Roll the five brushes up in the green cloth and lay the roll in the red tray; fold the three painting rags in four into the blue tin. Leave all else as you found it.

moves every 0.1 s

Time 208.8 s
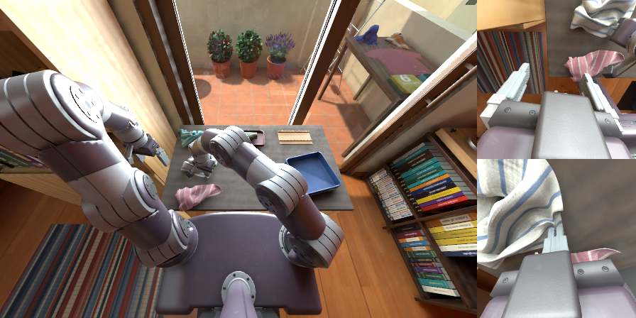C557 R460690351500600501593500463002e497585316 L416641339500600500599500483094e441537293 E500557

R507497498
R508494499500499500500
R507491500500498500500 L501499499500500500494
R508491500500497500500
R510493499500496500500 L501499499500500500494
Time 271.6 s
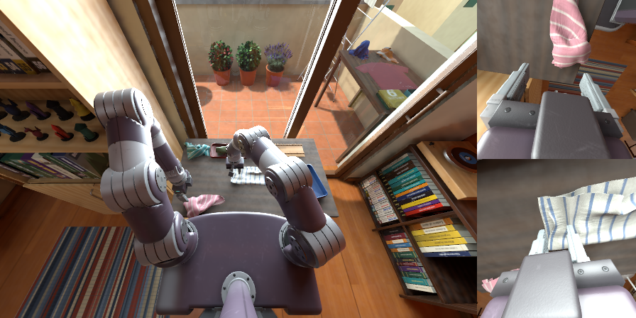C557 R497715367502600500600498501036e514601332 L439688326500600500501500400094e440561322 E500557

R503503501500500500508
R504507503
R505508504
R505507504
R503504503
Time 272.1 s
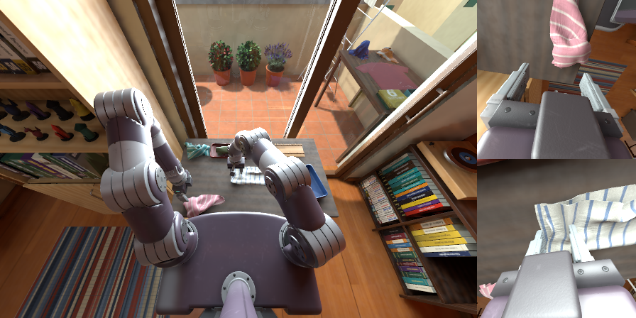C557 R498719369502600500600498501044e515604334 L439688326500600500501500400094e440561322 E500557

hold
hold
hold
R501503499
R501506499
R501507499
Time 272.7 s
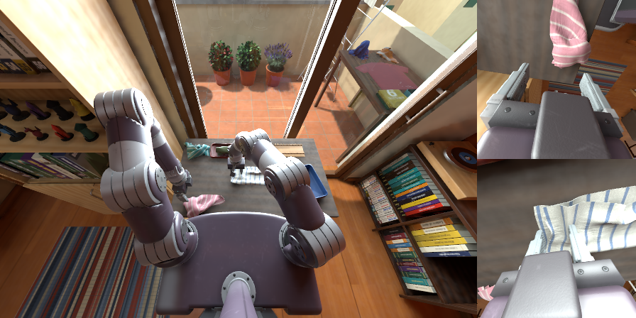C557 R498720370502600500600498501044e515606334 L439688326500600500501500400094e440561322 E500557

R501506499
R501505499
R500504499
R500503499
R501503499
